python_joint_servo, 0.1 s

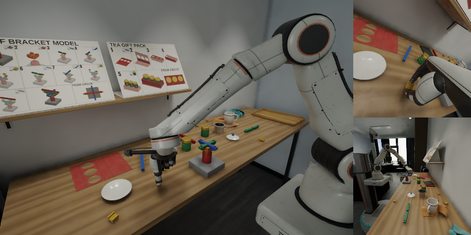R joints -52 26 108 -66 58 98, 507 370 55, 1 1 -100, 90 -43 1, 8, tips 22 46 176, 22 88 177, 10 62 94, -14 58 83, -30 58 75. Torso joints 478. Base. Camera -29 634 536, 78 -52 -34, -56 -83 -1
arm.servo_j([-0.911, 0.448, 1.883, -1.157, 1.013, 1.704])
arm.gripper.move(0.008)
arm.move_thumb(0.022, 0.046, 0.176)
arm.move_index(0.022, 0.088, 0.177)
arm.move_middle(0.010, 0.062, 0.094)
arm.move_ring(-0.014, 0.058, 0.083)
arm.move_little(-0.030, 0.058, 0.075)
torso.move(0.478)
base.move(0.000, 0.000, 0.000)

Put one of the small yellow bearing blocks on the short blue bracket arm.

arm.servo_j([-0.898, 0.395, 1.902, -1.139, 1.083, 1.688])
arm.gripper.move(0.000)
arm.move_thumb(0.022, 0.057, 0.173)
arm.move_index(0.024, 0.077, 0.174)
arm.move_middle(0.010, 0.062, 0.091)
arm.move_ring(-0.015, 0.059, 0.081)
arm.move_little(-0.030, 0.059, 0.073)
